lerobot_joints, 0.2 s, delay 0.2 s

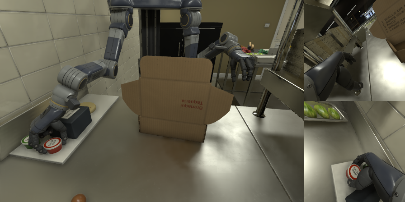R joints 31 48 -12 49 -19 -73 52, 586 -532 30, 0 1 -100, 32 -95 -1, 42, tips 15 17 124, 24 73 125, 6 73 125, -10 40 61, -21 40 55. L joints 20 14 -2 115 28 -72 -24, 527 241 166, 41 -9 -91, -89 19 -42, 72, tips 15 -4 125, 24 -90 125, 6 -90 125, -10 -40 66, -21 -39 60. Torso joints 690. Base. Camera 1059 -322 404, -85 25 -46, 28 96 0
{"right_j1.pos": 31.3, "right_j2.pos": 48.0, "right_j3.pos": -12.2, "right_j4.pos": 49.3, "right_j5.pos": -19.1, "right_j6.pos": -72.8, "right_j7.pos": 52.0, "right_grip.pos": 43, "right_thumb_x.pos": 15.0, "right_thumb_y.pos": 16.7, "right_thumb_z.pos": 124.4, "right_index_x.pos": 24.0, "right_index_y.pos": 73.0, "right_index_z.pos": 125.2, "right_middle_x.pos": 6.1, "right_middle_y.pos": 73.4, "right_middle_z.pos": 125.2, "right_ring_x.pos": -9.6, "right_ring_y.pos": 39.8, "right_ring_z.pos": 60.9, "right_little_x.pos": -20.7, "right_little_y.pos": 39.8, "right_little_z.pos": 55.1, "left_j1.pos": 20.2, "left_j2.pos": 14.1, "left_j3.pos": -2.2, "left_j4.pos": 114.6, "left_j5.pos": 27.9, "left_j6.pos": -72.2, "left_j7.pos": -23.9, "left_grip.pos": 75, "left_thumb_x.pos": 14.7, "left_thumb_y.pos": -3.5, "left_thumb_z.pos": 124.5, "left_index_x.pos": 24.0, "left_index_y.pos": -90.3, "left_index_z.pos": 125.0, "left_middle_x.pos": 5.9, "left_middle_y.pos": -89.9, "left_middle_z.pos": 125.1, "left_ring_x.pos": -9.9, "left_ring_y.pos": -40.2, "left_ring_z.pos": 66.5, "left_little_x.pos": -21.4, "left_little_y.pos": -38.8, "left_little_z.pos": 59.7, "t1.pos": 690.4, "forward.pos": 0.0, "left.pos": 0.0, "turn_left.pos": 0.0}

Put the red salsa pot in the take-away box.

{"right_j1.pos": 31.3, "right_j2.pos": 49.3, "right_j3.pos": -11.8, "right_j4.pos": 52.0, "right_j5.pos": -18.6, "right_j6.pos": -76.3, "right_j7.pos": 50.2, "right_grip.pos": 28, "right_thumb_x.pos": 15.3, "right_thumb_y.pos": 24.6, "right_thumb_z.pos": 122.7, "right_index_x.pos": 23.0, "right_index_y.pos": 69.1, "right_index_z.pos": 125.1, "right_middle_x.pos": 6.1, "right_middle_y.pos": 69.3, "right_middle_z.pos": 124.2, "right_ring_x.pos": -9.6, "right_ring_y.pos": 40.9, "right_ring_z.pos": 56.7, "right_little_x.pos": -20.8, "right_little_y.pos": 40.3, "right_little_z.pos": 52.0, "left_j1.pos": 20.2, "left_j2.pos": 14.1, "left_j3.pos": -2.2, "left_j4.pos": 114.6, "left_j5.pos": 28.0, "left_j6.pos": -72.3, "left_j7.pos": -23.9, "left_grip.pos": 74, "left_thumb_x.pos": 14.8, "left_thumb_y.pos": -3.6, "left_thumb_z.pos": 124.5, "left_index_x.pos": 24.0, "left_index_y.pos": -90.5, "left_index_z.pos": 125.0, "left_middle_x.pos": 5.9, "left_middle_y.pos": -89.6, "left_middle_z.pos": 125.1, "left_ring_x.pos": -10.0, "left_ring_y.pos": -40.3, "left_ring_z.pos": 67.1, "left_little_x.pos": -21.2, "left_little_y.pos": -38.7, "left_little_z.pos": 59.8, "t1.pos": 690.4, "forward.pos": 0.1, "left.pos": 0.1, "turn_left.pos": 0.0}
